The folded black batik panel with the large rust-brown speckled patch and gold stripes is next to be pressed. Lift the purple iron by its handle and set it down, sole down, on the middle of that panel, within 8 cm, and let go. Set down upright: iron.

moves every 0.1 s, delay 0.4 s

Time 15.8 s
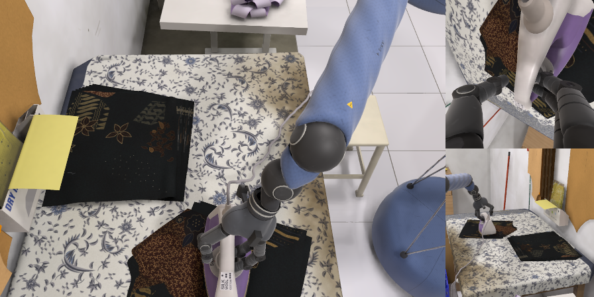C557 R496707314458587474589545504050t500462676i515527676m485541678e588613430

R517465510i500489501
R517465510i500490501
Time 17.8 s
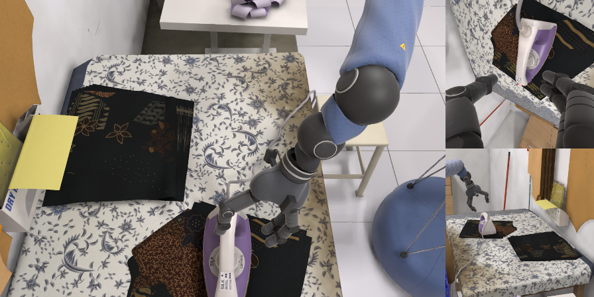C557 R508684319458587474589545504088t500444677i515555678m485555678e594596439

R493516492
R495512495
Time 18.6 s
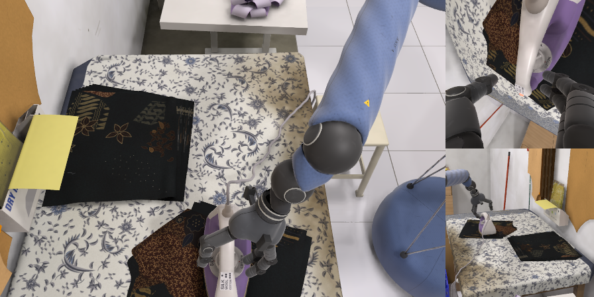C557 R499701310458587474589545504088t500444677i515555678m485555678e590609426

R496512496
R495511496
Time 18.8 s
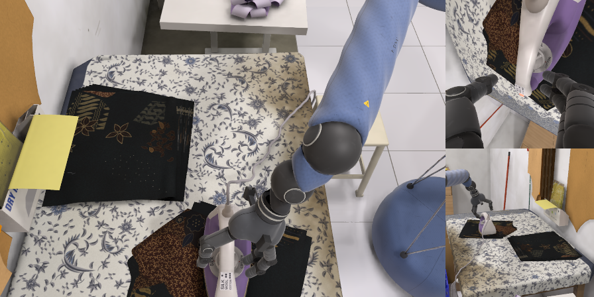C557 R499701310457587474589545504088t500444677i515555678m485555678e590609426

R496508498499500500500
R496505500
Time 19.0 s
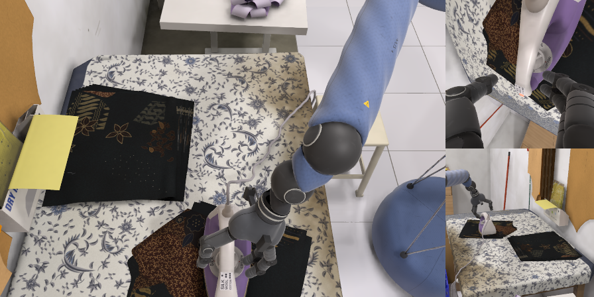C557 R499702310457587474589545504088t500444677i515555678m485555678e590609426

R496503502
R498502501
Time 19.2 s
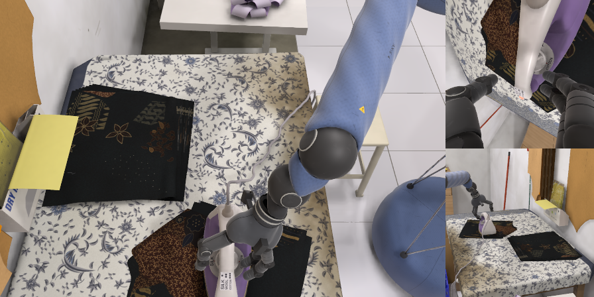C557 R498705309458587474589545504088t500444677i515555678m485555678e589611425

R500501503
R501500504
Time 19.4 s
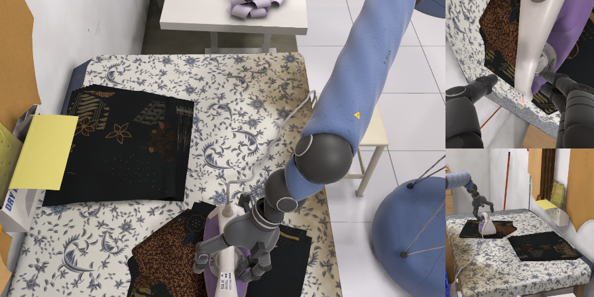C557 R497707308458587473589545504088t500444677i515555678m485555678e589613424

R501500505
R501499505
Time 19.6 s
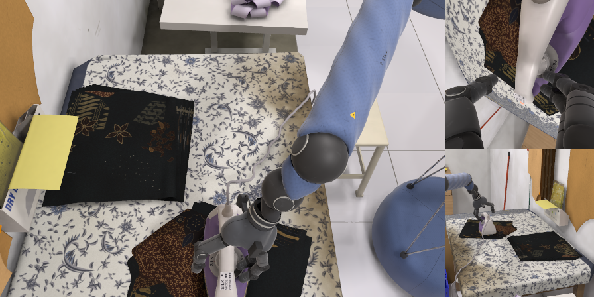C557 R496708309458587473589545503088t500444677i515555678m485555678e588614424

R500499506
R500500506
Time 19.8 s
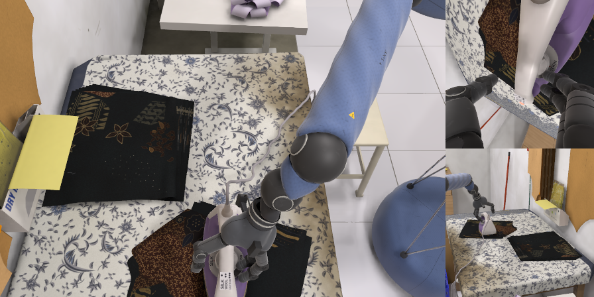C557 R496708309458587473590544503088t500444677i515555678m485555678e588614425

R500500506
R499499506
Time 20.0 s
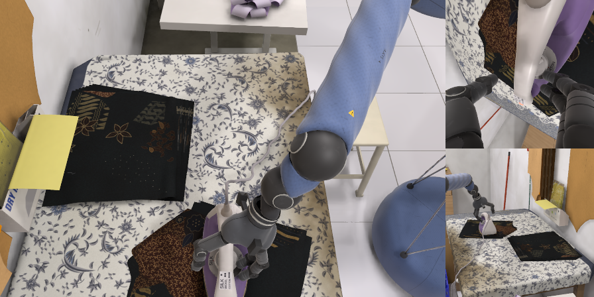C557 R496708310458587473590544503088t500444677i515555678m485555678e588614426

R499499505
R499500504i500498501
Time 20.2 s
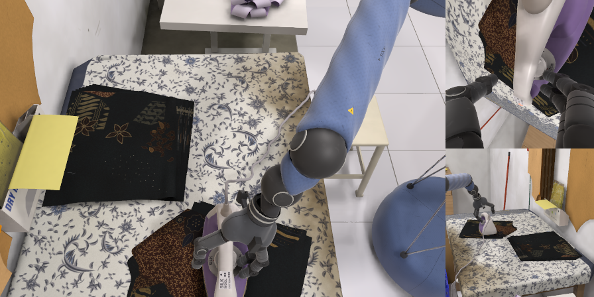C557 R496708311458587473589545503088t500444677i515555678m485555678e588614427

hold
hold
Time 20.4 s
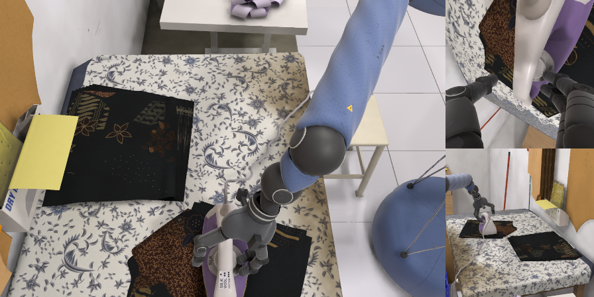C557 R496708313458587473590544503088t500444677i515555678m485555678e588614428

hold
R502498500i500498500
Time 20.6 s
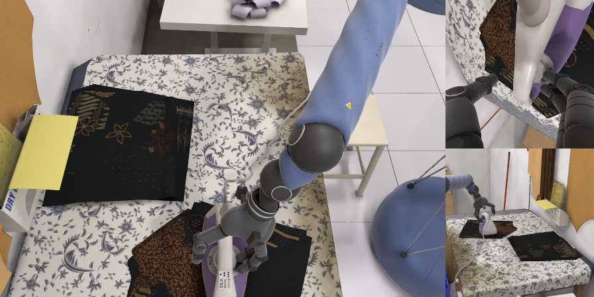C557 R496708314458587473590544503089t500444677i515556678m485555678e588614430

R504495501
R507490502
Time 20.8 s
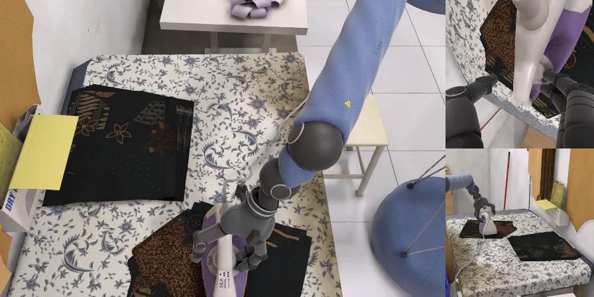C557 R496708315458587473590544503088t500444677i515555678m485555678e588614430

R511485503i500499500
R514477506i500501500
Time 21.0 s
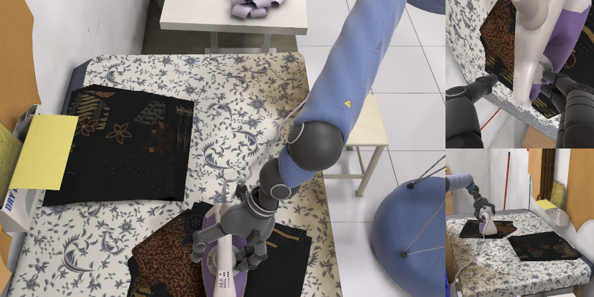C557 R496708315458587473590544503088t500444677i515555678m485555678e588614430

R517470509e507479511
R519463511
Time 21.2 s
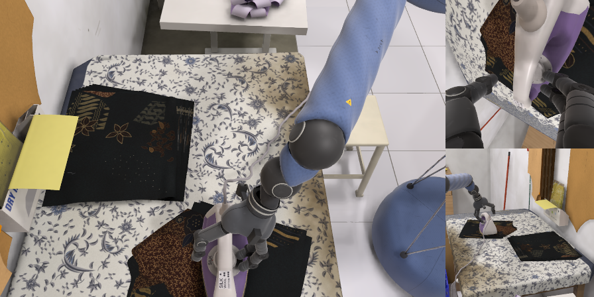C557 R496707315458587473589545503088t500444677i515554678m485555678e588613431

R521459512
R520458512
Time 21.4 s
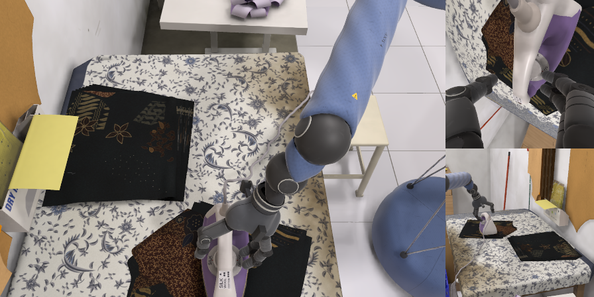C557 R499704316457586473589545503088t500444677i515554678m485555678e588611432

R520459511
R517463510
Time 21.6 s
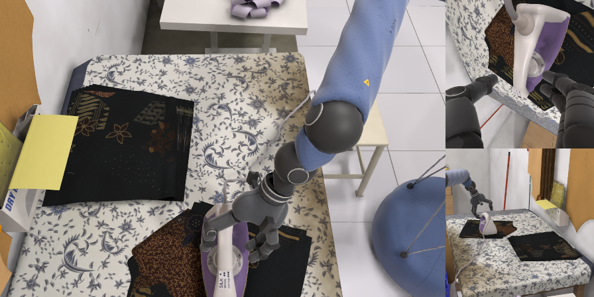C557 R502697318457586473589545503088t500444677i515554678m485555678e590606436

R515468509
R512474507
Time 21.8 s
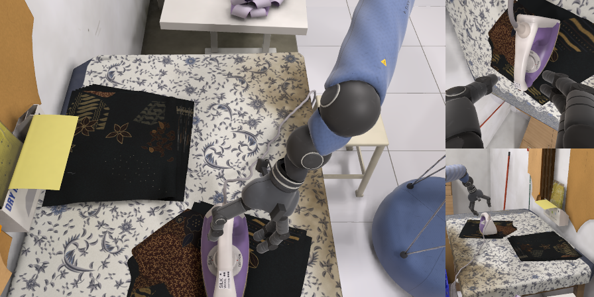C557 R507688321457586473589545503088t500444677i515554678m485555678e592600440

R510480505e507488503
R506488502e504493499
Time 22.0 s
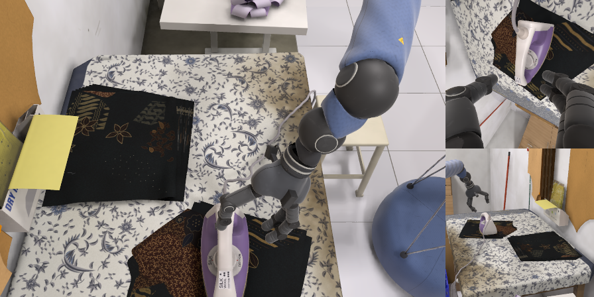C557 R510680323457586473589546503088t500444677i515554678m485555678e594595443

hold
hold
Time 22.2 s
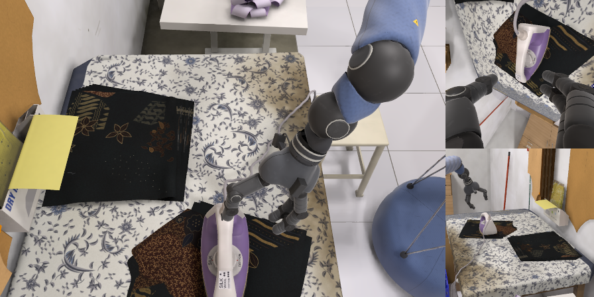C557 R513674325457586473589545503088t500444677i515554678m485555678e596591446

hold
R501499500
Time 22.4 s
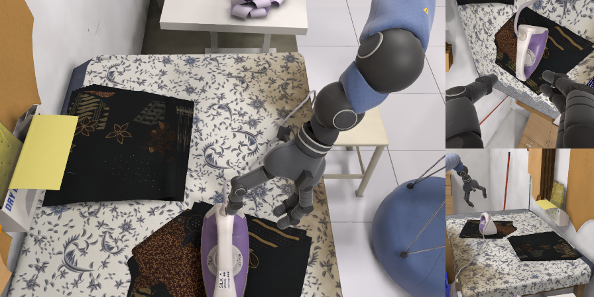C557 R515671326457586473589545503088t500444677i515554678m485555678e598588448

hold
hold
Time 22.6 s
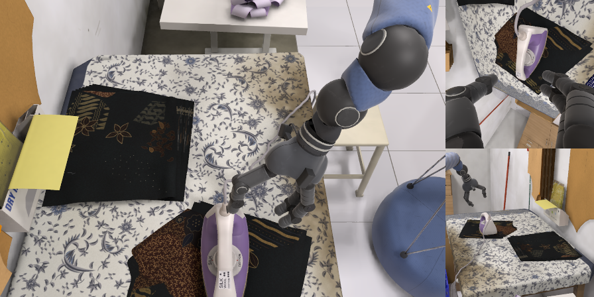C557 R515670326458586473589545503088t500444677i515554678m485555678e599587448

hold
hold
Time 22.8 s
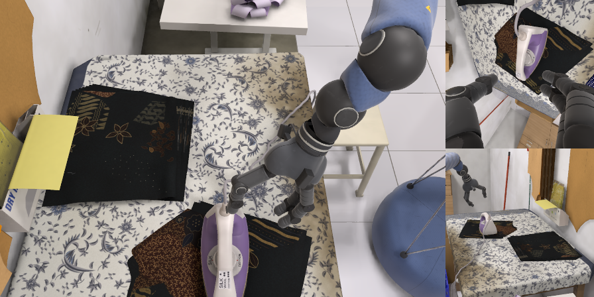C557 R515670326458586473589545503088t500444677i515554678m485555678e599588448

hold
hold
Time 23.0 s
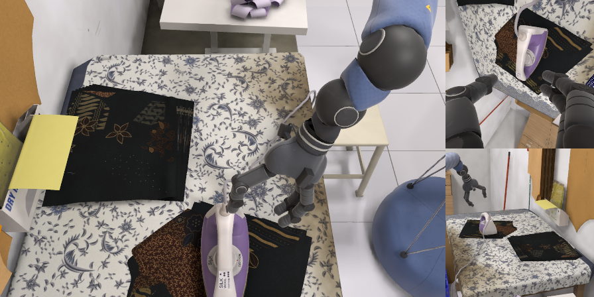C557 R515670326458586473589545503088t500444677i515554678m485555678e599588448

hold
hold
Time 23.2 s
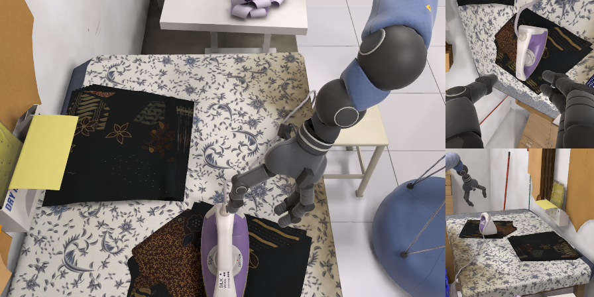C557 R515670326458586473589545503088t500444677i515554678m485555678e599588448

hold
hold
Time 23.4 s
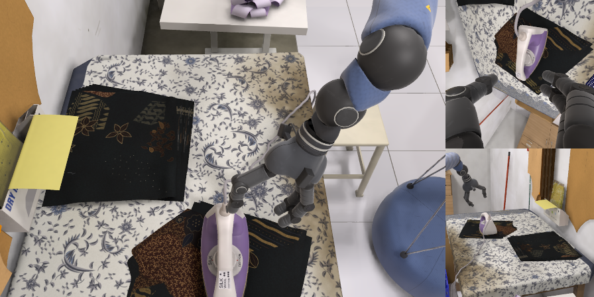C557 R515670326458586473589545503088t500444677i515554678m485555678e599588448

hold
hold
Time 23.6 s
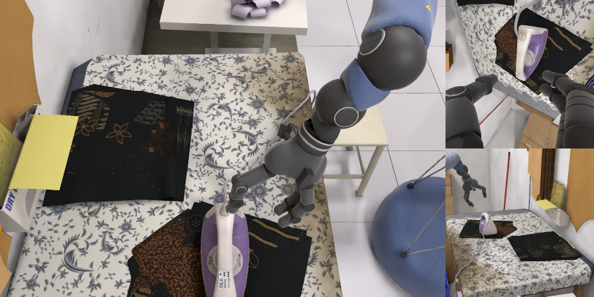C557 R515670326458586473589545503088t500444677i515554678m485555678e599588448

done
